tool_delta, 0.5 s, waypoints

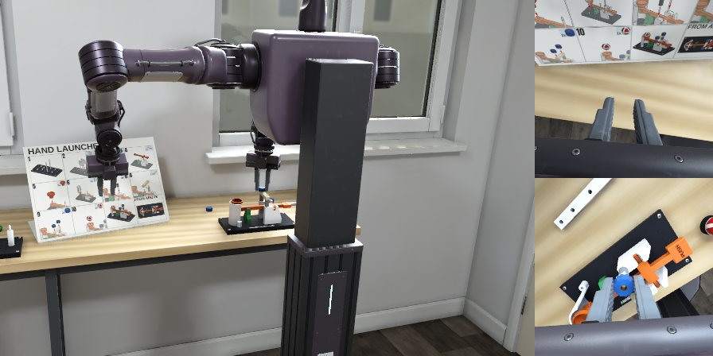R 11 581 1751, 0 100 0, 98 0 -21, 23. L -450 537 1512, -15 93 34, 91 0 41, 23. Base. Camera 709, 1 30 95, 100 -5 0

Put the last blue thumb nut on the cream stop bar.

R501500500500500629494 L499499500 B500500500
